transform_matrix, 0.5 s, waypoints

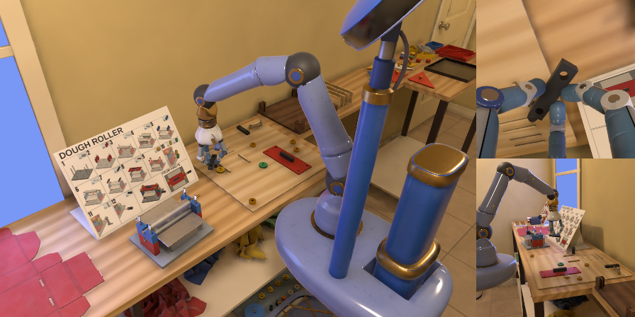R 491 159 129, 2 -4 -100, 76 66 -1, 17, tips 0 -20 146, 10 9 144, -12 9 144. Base. Camera -396 796 909, 62 -53 -58, -66 -75 -1
matrix: -0.655 0.756 0.020 0.491 0.755 0.655 -0.038 0.159 -0.042 -0.009 -0.999 0.129; gripper: 0.017; thumb: 0.000 -0.020 0.146; index: 0.010 0.009 0.144; middle: -0.012 0.009 0.144
base: 0.000 0.000 0.000

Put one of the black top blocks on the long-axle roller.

matrix: -0.988 0.156 0.017 0.425 0.154 0.986 -0.058 0.274 -0.026 -0.054 -0.998 0.156; gripper: 0.002; thumb: 0.000 -0.012 0.143; index: 0.008 0.004 0.142; middle: -0.009 0.005 0.142
